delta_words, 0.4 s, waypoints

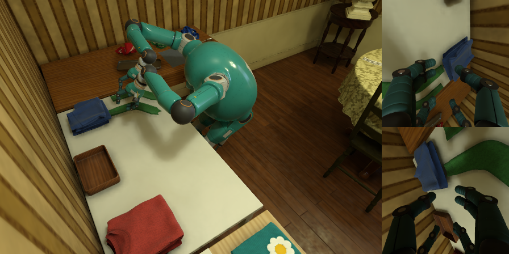R -353 798 1075, -62 77 -15, 77 64 10, 37, tips 0 -27 145, 12 26 147, -12 26 147. L -341 797 962, -64 77 -1, -76 -64 -9, 36, tips 0 27 145, 12 -26 146, -12 -26 146. Base. Camera 958, 0 71 71, 100 1 0

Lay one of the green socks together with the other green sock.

R right 1 near 1 tipaway 0 open 1t500500500i500500500m500500500 L right 1 near 1 tipaway 0 open 1t500500500i500500500m500500500 B499485491
